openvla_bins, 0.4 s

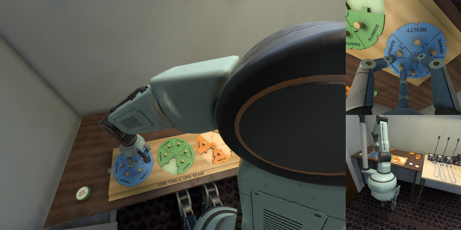R -156 184 523, 0 65 76, -95 24 -20, 38, tips 0 -27 146, 23 14 147, -23 13 146. Base. Head -13 50. Camera 1367, 0 -65 -76

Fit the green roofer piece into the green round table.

115 64 187 128 135 136 68 128 128 128 128 128 128 128 128 128 128 128 128 128 128
